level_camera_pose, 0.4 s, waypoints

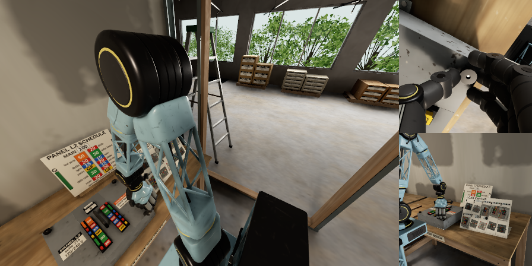R -288 720 365, 0 100 0, 99 0 -12, 21, tips 0 -19 176, 30 12 176, 0 25 179, -30 13 176. Base. Camera 835, 0 56 83, 100 0 0
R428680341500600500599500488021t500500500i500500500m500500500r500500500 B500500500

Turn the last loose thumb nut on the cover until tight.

R428680341500600500600500501024t500497500i500503500m500503500r500502500 B500500501
